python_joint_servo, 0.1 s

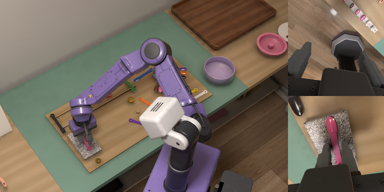R joints 123 42 34 108 90 63 -111, 479 -239 43, 1 0 -100, -61 -79 -1, 23. L joints 152 34 33 88 -11 -101 57, 520 266 326, 0 0 -100, 0 -100 0, 94. Torso joints 724. Base. Camera -49 624 1655, 19 -57 -80, -93 -37 4
right.servo_j([2.147, 0.727, 0.598, 1.883, 1.566, 1.093, -1.931])
right.gripper.move(0.023)
left.servo_j([2.648, 0.592, 0.579, 1.538, -0.193, -1.767, 1.000])
left.gripper.move(0.094)
torso.move(0.724)
base.move(0.000, 0.000, 0.000)

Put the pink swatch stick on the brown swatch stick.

right.servo_j([2.146, 0.728, 0.599, 1.883, 1.570, 1.098, -1.937])
left.servo_j([2.650, 0.593, 0.578, 1.539, -0.193, -1.767, 1.001])
